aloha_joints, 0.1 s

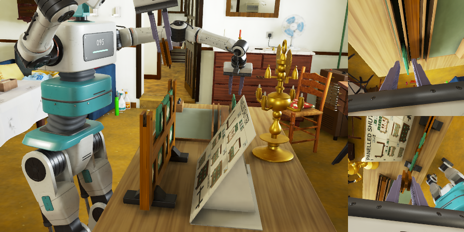R joints 124 32 -86 88 -62 98 127, 452 -103 418, 14 20 -97, -89 -40 -21, 25. L joints 102 42 -123 50 -95 88 -69, 547 566 147, -14 47 -87, -97 -26 1, 36. Torso joints 387. Base. Camera 914 -1184 546, -35 89 -29, 93 37 3
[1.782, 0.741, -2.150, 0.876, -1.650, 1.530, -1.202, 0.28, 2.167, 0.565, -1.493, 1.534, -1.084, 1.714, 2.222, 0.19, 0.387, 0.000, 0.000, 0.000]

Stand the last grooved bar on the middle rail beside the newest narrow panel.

[1.754, 0.746, -2.142, 0.869, -1.675, 1.503, -1.189, 0.28, 2.174, 0.606, -1.531, 1.451, -1.104, 1.817, 2.152, 0.00, 0.386, 0.000, 0.000, 0.000]
